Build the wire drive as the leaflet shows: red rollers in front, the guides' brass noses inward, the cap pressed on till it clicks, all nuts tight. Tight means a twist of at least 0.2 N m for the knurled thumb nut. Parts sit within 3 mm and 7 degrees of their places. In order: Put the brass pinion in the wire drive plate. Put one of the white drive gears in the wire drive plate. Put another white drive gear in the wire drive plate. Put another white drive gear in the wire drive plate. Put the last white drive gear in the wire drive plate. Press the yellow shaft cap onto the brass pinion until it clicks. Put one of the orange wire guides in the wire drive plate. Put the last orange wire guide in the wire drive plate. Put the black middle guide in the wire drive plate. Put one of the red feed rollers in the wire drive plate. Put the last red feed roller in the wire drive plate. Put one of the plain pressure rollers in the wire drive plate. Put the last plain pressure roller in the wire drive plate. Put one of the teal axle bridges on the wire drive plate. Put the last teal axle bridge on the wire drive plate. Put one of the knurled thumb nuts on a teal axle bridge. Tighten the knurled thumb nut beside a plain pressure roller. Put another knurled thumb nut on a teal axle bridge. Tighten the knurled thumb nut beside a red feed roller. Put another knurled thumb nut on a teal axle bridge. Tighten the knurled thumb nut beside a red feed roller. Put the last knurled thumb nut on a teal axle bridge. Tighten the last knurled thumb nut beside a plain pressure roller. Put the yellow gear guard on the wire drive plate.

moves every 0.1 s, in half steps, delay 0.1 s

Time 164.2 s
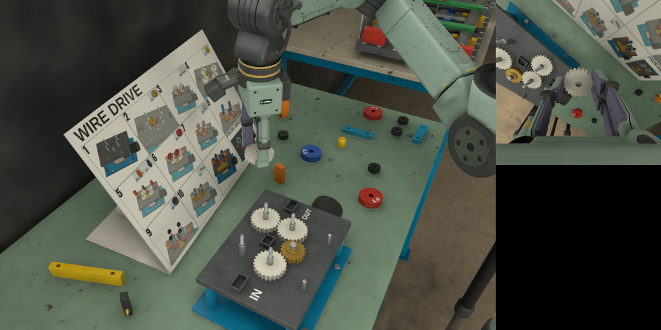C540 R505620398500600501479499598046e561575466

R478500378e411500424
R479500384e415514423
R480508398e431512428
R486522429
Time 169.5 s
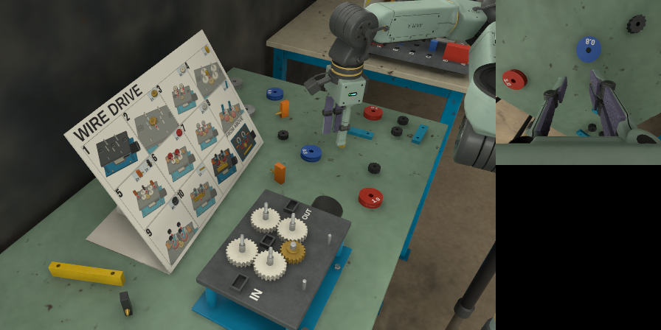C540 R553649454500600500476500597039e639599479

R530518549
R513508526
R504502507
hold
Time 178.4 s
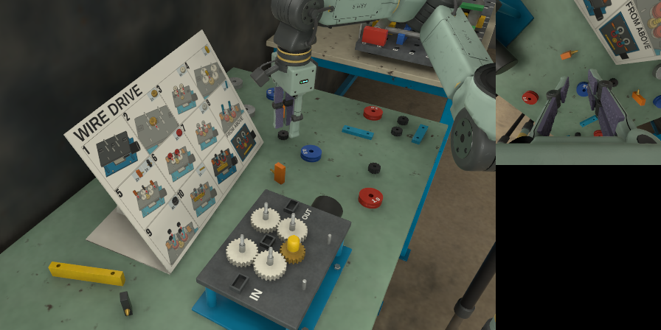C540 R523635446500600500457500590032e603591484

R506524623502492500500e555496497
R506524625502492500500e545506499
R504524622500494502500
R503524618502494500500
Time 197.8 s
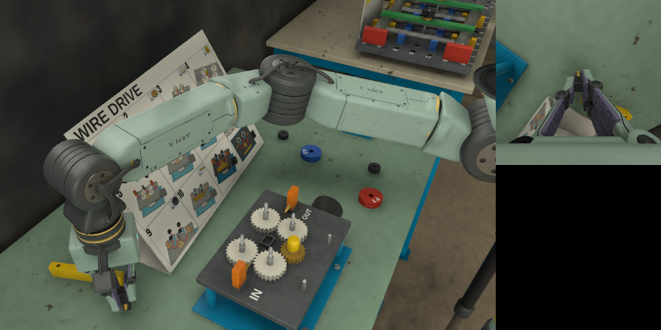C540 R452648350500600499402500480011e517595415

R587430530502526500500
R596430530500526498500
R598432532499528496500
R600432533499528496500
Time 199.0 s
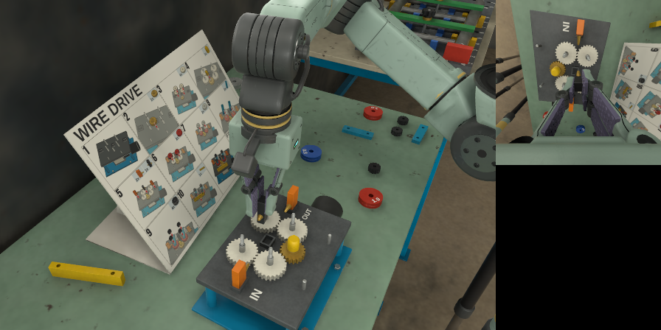C540 R508624368499600500411499545011e542575451

R502532500e489528506
Re496512501
hold
hold
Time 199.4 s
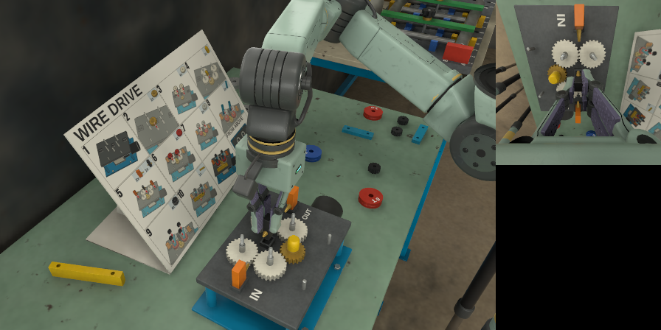C540 R508629368500600500413500549011e541579451

R498506500
R498512500
R500514500
R502514500
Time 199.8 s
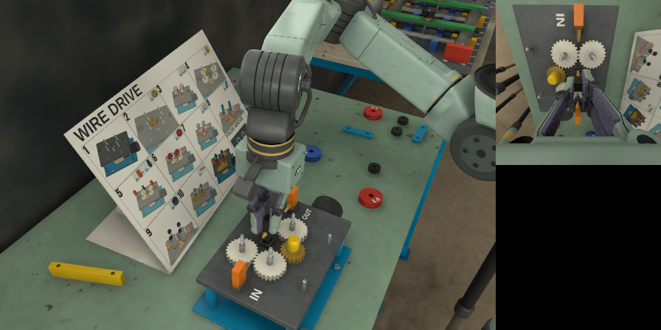C540 R508631368500600500413500549011e540580452

R502516500
R500514500
hold
R500502500
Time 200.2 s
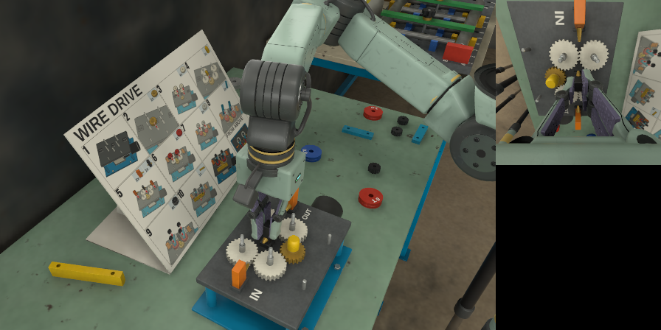C540 R508634368500600500413500549011e540581452

hold
hold
R500500500500500500510
R500500500500500500509
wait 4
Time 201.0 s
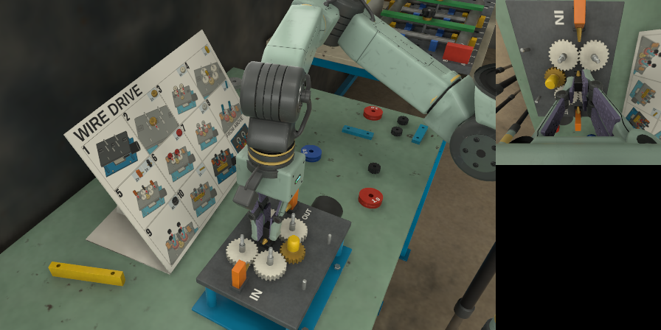C540 R508634368500600500413500549013e540581452

hold
hold
hold
hold
R500476500
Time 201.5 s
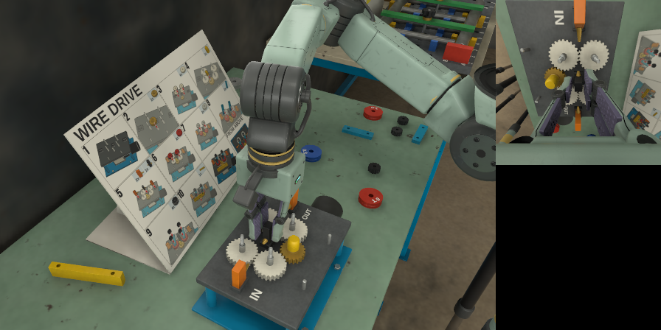C540 R508634368500600500413500549020e540581452

R500450502500500500540
R503426505500496500540
R509424516500492500540
R528454549500488500540
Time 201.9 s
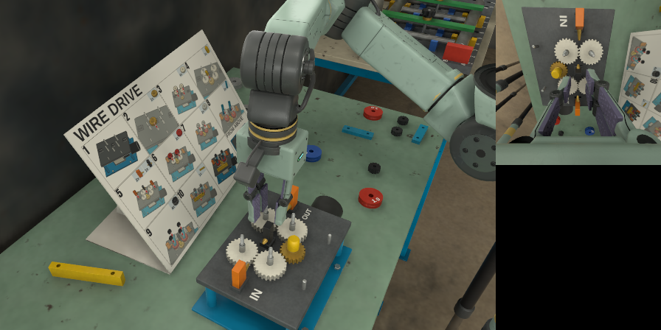C540 R509622368500600500412500548029e542577451

R550490586500488500536
R562516606500488500500
R566526607500488498500
R566530607502488498500e608536581
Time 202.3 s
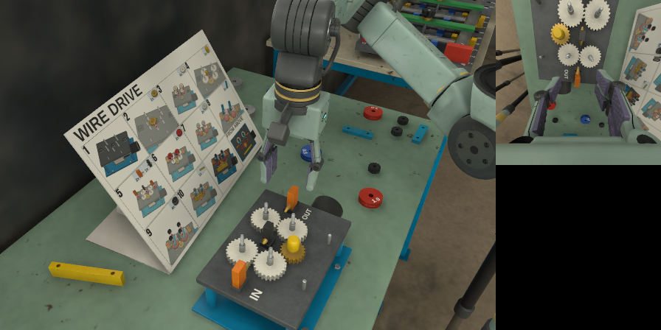C540 R521621389499600499408499539068e559582469

R564530608502488498500e626522571
R564528608502488498500e642514559
R563528604502488498500e647512544
R563528604502488498500e657510530
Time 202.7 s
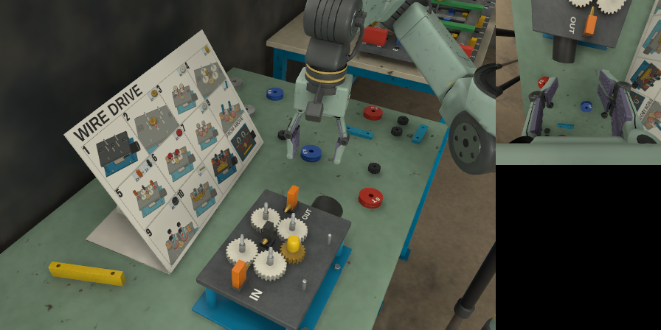C540 R534627412499600500405500531069e588587482

R564528606500488498500e666508514
R563528604500488500500e664510496
R564528606502488500500e657512481
R564528606502488500500e648510466
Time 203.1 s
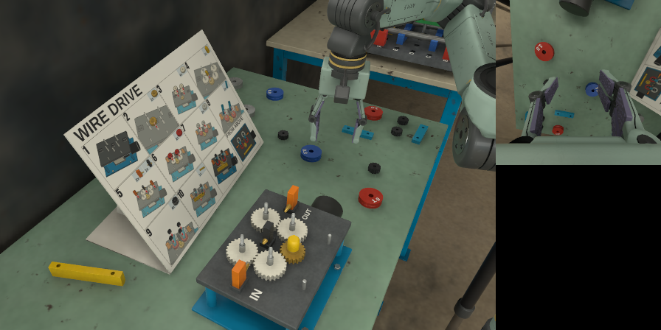C540 R548633434499600499402500522069e624590482

R563526604502488498500e632506457
R564526606502488498500e617514454
R561526604502488500500e600516452
R561528604502488500500e585524455
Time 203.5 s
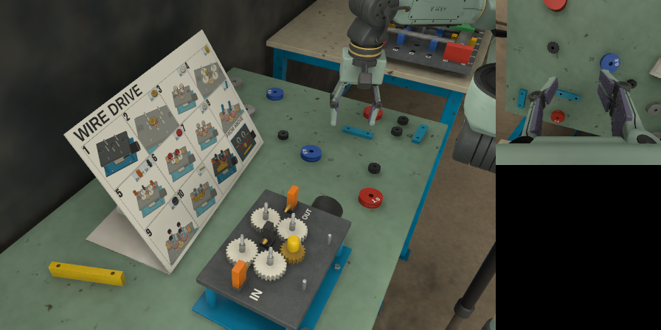C540 R562639456500600499401500513069e650594472

R561528604502488500500e574508451
R561528604502488500500e560508455
R561526604502488500500e544520467
R559526601502490500500
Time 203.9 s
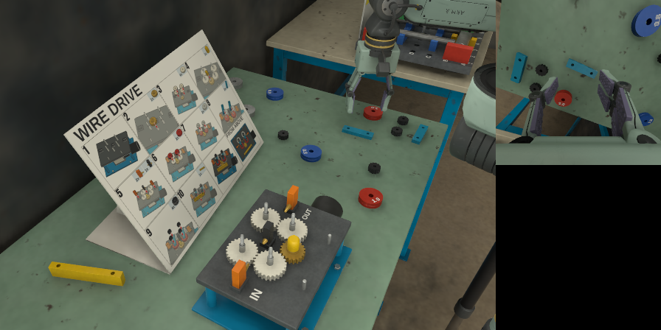C540 R575645479499600499400499504069e663598463

R553530591502490500500
R535538562502490500500
R517540533
R505526513504496497500
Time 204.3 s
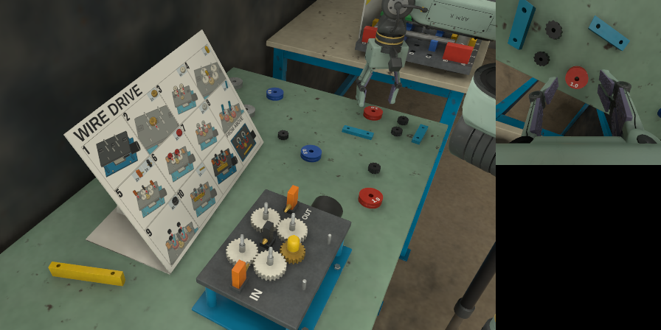C540 R583652492499600499400499497069e667604461

hold
R500500500502500500500
hold
R498504500
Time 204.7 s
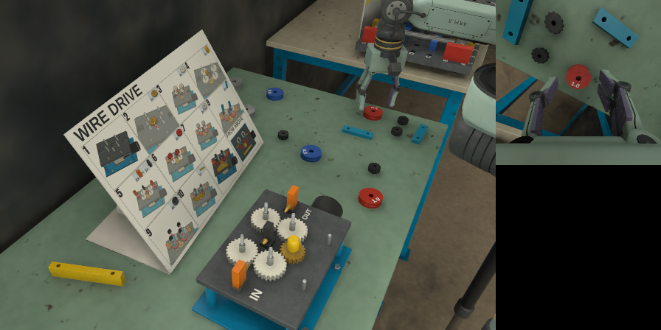C540 R584654493500600500400500497069e667604461

R498516502
R498530502
R500534502
R500528500
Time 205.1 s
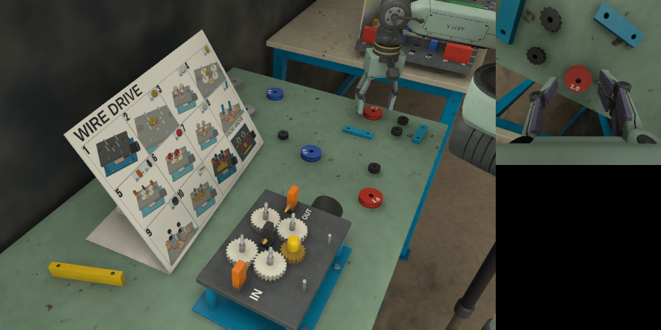C540 R583659493500600500400500497069e667607461

R500516500
R500504500
R500500500
R500500500500500500460
R500500500500500500460
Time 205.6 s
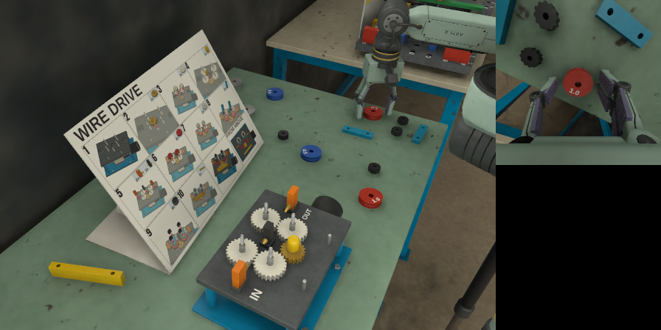C540 R584661493500600500400500497069e667608461

R500500500500500500460
R500500500500500500460
R500500500500500500460
R500500500500500500460
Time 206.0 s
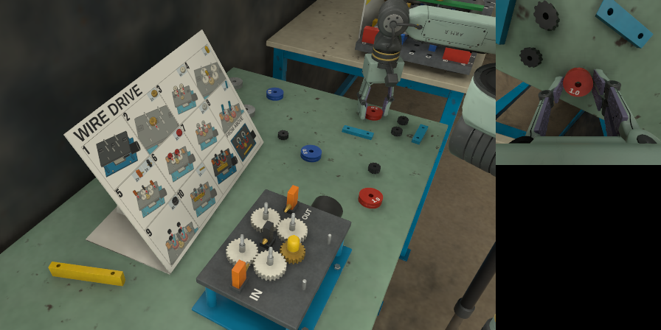C540 R584661493500600500400500497048e667608461

R500500500500500500490
R500500500500500500490
R500500500500500500490
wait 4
R500474498500492500500
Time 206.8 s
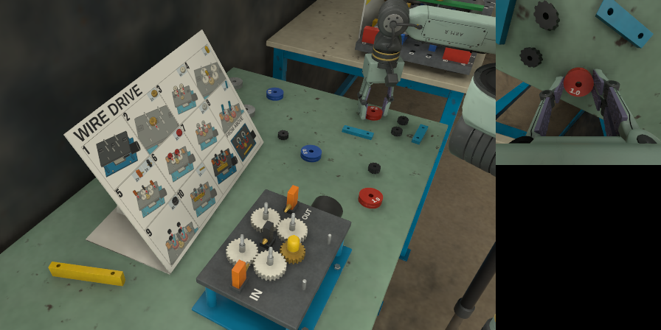C540 R584661493500600500400500497047e667608461

R496450493500484500500
R478444462500468500500
R459452429500456500500
R449460406500448500500
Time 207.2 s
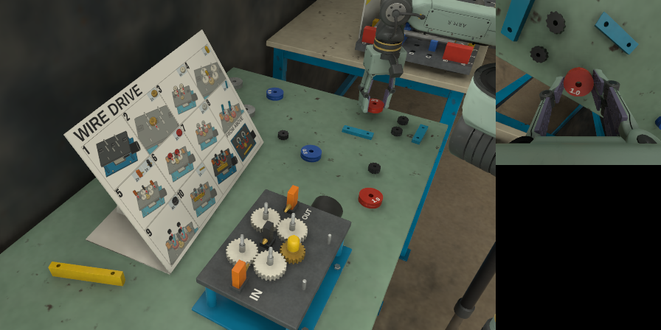C540 R581652488500600500402500480047e666603462

R445464399498446500500e466464523
R445468397498446500500e460446522
R443466395498444500500e449450529
R443468395498444500500e436466537
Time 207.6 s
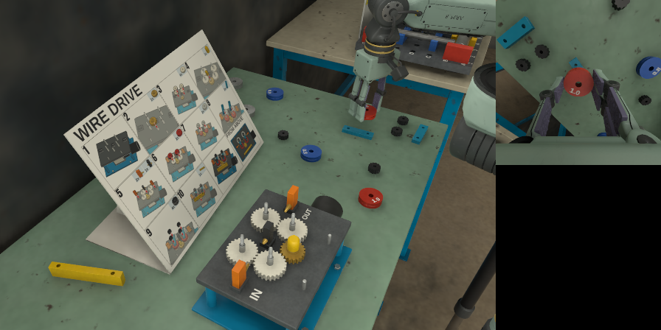C540 R570645469500600501415500448047e660596466

R445468397498446500500
R444468395498446500500
R443468395498446500500
R443468395498446500500e383462536
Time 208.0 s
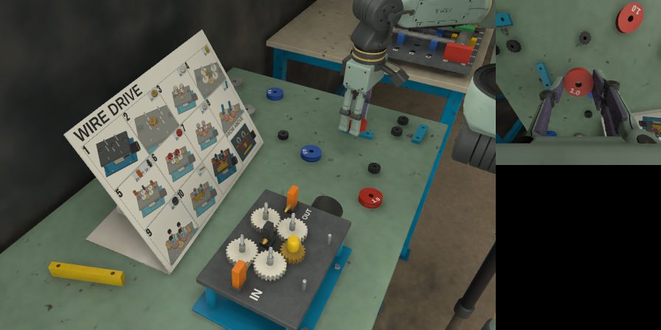C540 R557637444500600501447501415047e638587477

R443466397498446500500e370472532
R443466395498446500500e358478524
R440466394498444500500e351472509
R443468395498446500500e355462490
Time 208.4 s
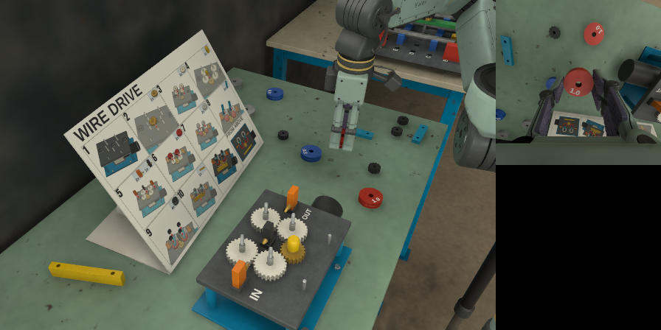C540 R545630422500600501484501401047e608580481

R442466393498446500500e357462477
R442466393498446500500e353476466
R443466395498446502500e355488455
R443468395498446502500e357498447
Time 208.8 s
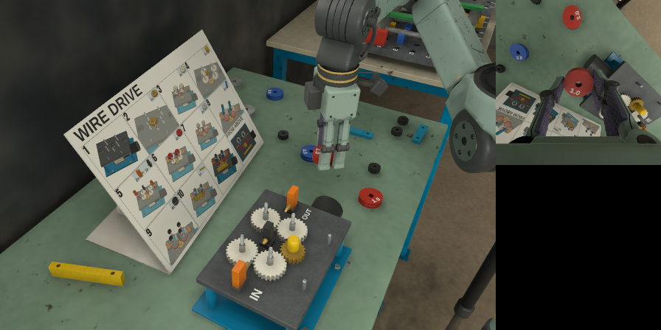C540 R533623400501600500524500403047e577574474

R443470395498444500500e355514435
R448486402498442500500e373522434
R455506415498442502500e400520436
R471528445500452502500
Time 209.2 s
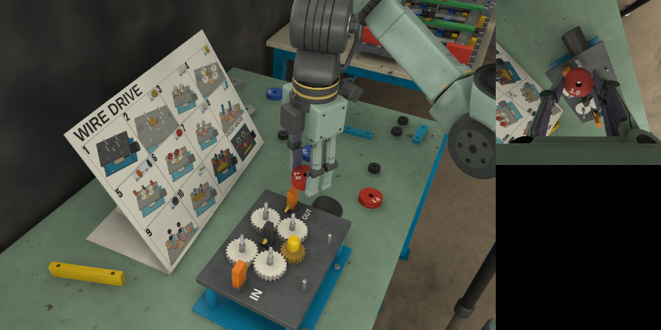C540 R522619379501600500562500421047e550577460

R487540478500466502500
R495530495498482500500
R498510500498494500500
hold
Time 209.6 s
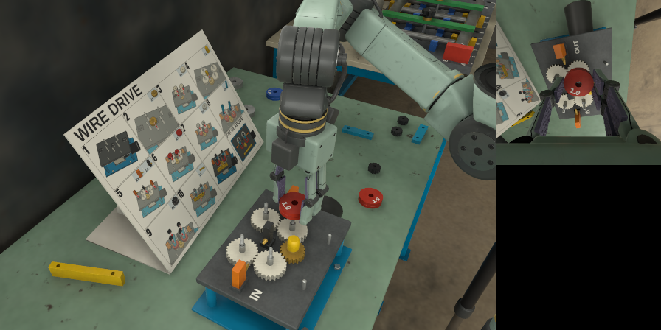C540 R519626373500600500577500436047e545582458

hold
R500506502
R500512500
R500520500
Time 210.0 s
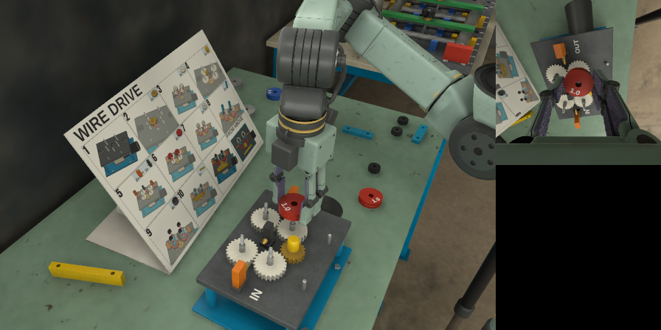C540 R519626374500600500577500436047e545582458

R500526500
R500528500
R500524500
R500522500
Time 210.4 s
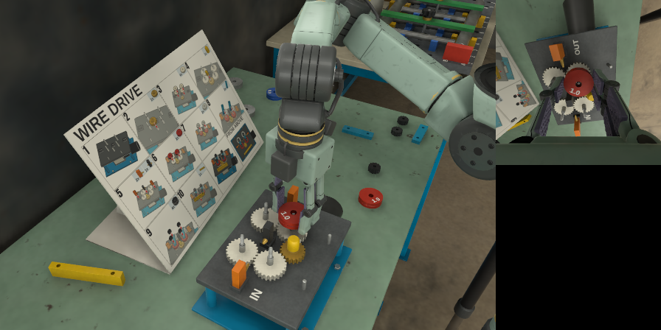C540 R519632373500600500577500436047e545585459

R502518500
R500516500
R500516500
R500510500
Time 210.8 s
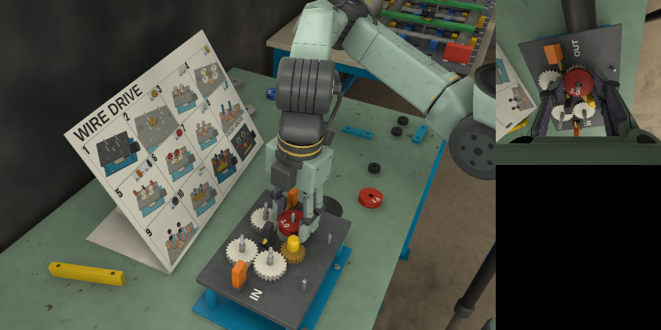C540 R519636373500600500577500436047e544587459

hold
hold
R500500500500500500510
R500500500500500500507
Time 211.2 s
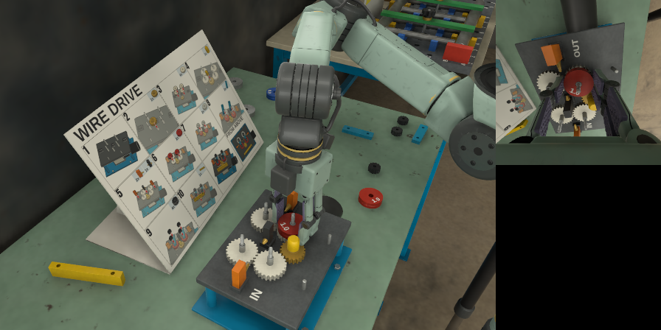C540 R519637373500600500577500436047e544587460

hold
hold
hold
hold
R500476500
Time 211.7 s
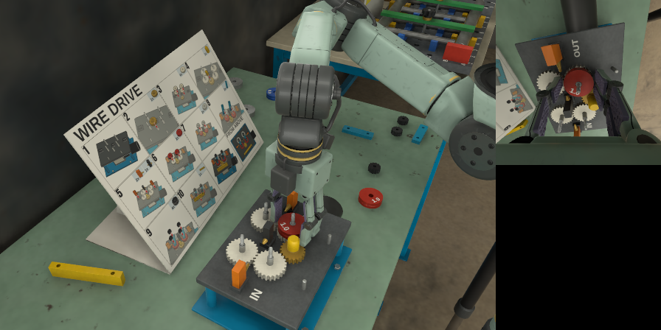C540 R519637373500600500577500436054e544587460

R500452500500502500500
R500446500500516500500
R500456500500534500500e517458495
R500464500500550500500e521452494
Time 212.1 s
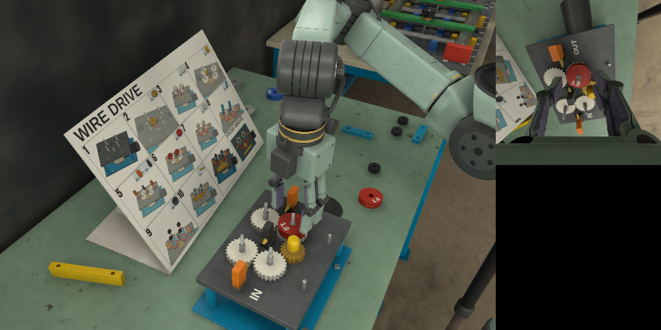C540 R519628373500600500572500430054e545583459

R500470500500556500500e521454494
R500482500500536500500
hold
R500500500500502500500
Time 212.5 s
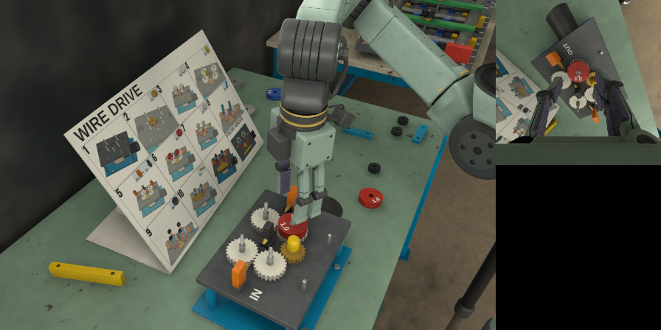C540 R519623373500600500547500412054e549575458

hold
hold
B499499500
B497495500
R500500502 B492489500
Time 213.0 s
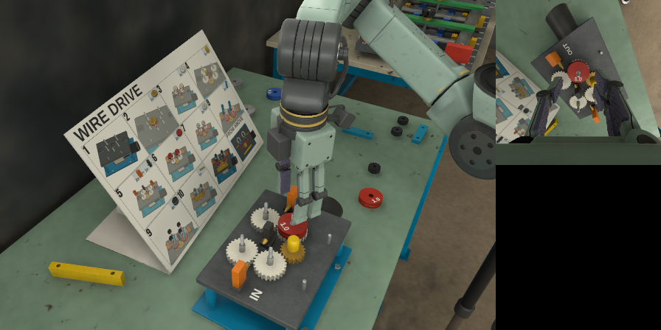C540 R520623374500600500547500412054e550574458

B486481500
B481473500
B477467500
B474463500
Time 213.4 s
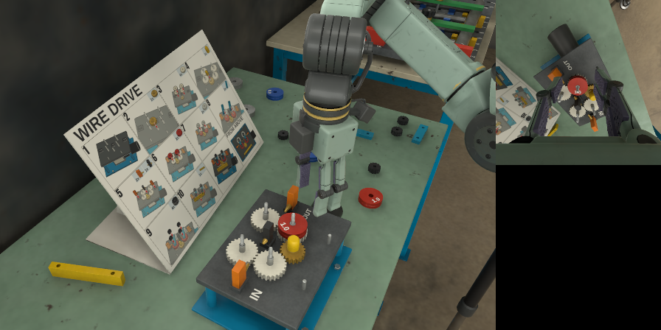C540 R531623379500600500547500412054e562575464

B473462499
B473462499
B475465500
B477468500
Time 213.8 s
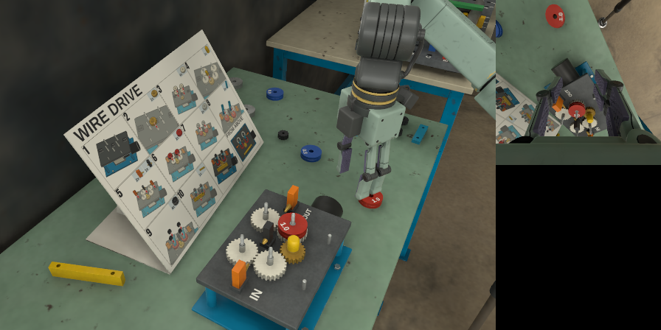C540 R547623387500600500547500412054e576575470

B481473500
B485479500
B491487500
hold
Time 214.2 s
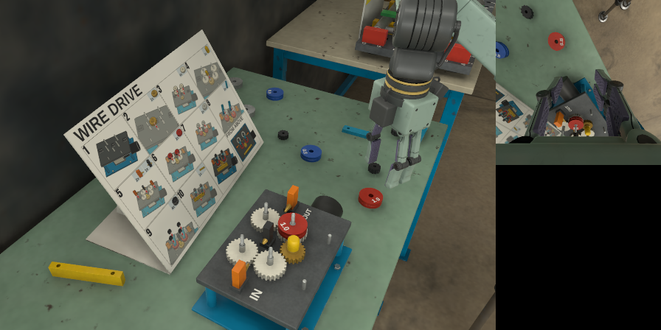C540 R560623393499600500547500412054e590575477

hold
hold
hold
hold
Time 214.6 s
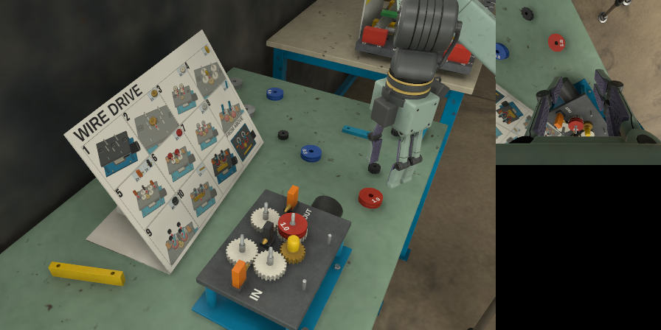C540 R560623393500600500547500412054e590575477

hold
R501504504500500500515
R504518520500498500500
R510538539
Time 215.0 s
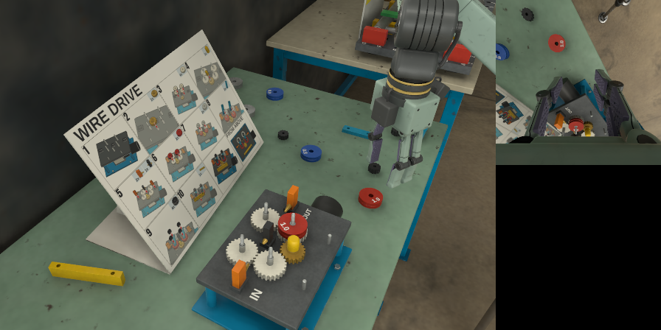C540 R560625394500600500547500412059e591576479

R515562562500496498500
R517578576500494500500
R516586570500494500500
R516592558
